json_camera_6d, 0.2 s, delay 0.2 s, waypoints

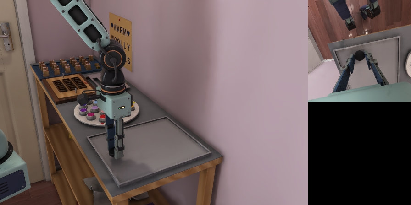R -114 131 883, -3 90 44, -54 -39 75, 36. Camera 568, 3 -90 -44
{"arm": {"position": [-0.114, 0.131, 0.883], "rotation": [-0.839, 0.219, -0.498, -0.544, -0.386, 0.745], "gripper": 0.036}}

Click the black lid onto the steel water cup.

{"arm": {"position": [-0.133, 0.064, 0.928], "rotation": [-0.840, 0.216, -0.498, -0.542, -0.386, 0.747], "gripper": 0.027}}
